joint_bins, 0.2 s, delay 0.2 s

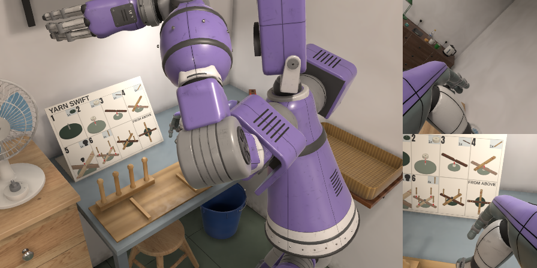R joints 28 13 -15 114 12 -81 56, 495 -101 156, 13 47 -87, 91 -40 -8, 20, tips 15 22 125, 15 71 125, 7 43 74, -10 40 66. L joints 42 124 32 119 80 -88 148, 334 359 785, 98 -7 -20, -6 -100 6, 96, tips 15 12 123, 21 -106 124, 4 -106 125, -13 -107 122. Torso joints 511. Base. Camera -284 824 1014, 47 -67 -57, -82 -58 0

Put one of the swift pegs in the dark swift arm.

134 126 115 111 138 151 118 54 128 128 128 128 128 128 128 128 128 128 128 128 128 128 128 128 128 128 128 255 128 128 128 128 128 128 128 128 128 128 128 128 128 128 128 128
